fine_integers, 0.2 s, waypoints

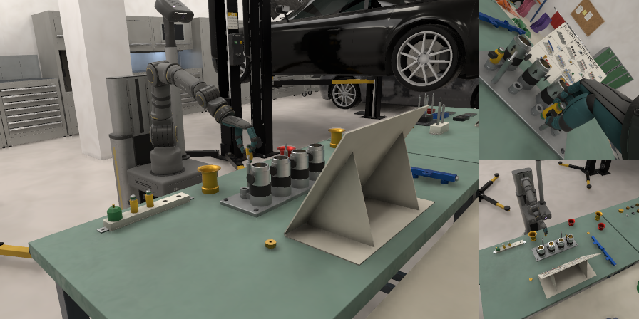R 581 -46 129, 25 1 -97, 97 5 25, 25, tips 13 19 105, 17 57 105, 3 57 105. Base. Camera 1360 -859 419, -68 68 -28, 71 70 -4
58146,-4595,12925,20287,21441,2692,2508,1250,1938,10457,1744,5684,10506,333,5729,10545,0,0,0

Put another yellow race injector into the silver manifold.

61901,1453,11598,20593,21017,2747,1030,1308,3060,10232,1700,5098,10423,357,5330,10428,5,0,-1
